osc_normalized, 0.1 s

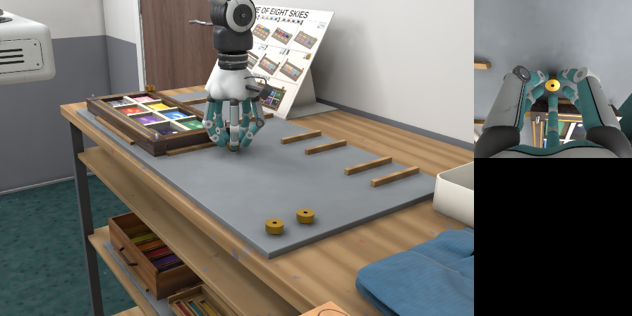R 521 -33 38, -1 0 -100, -66 75 0, 35, tips 0 -26 146, 24 -8 147, 15 20 146, -15 21 146, -24 -8 147. Base. Camera -13 -855 369, 51 78 -36, 83 -55 0

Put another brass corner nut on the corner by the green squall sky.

[0.002, 0.001, -0.017, 0.000, 0.000, 0.000, 0.56, 0.000, 0.000, 0.000, 0.000, 0.000, 0.000, 0.000, 0.000, 0.000, 0.000, 0.000, 0.000, 0.000, 0.000, 0.000, 0.000, 0.000, 0.000]
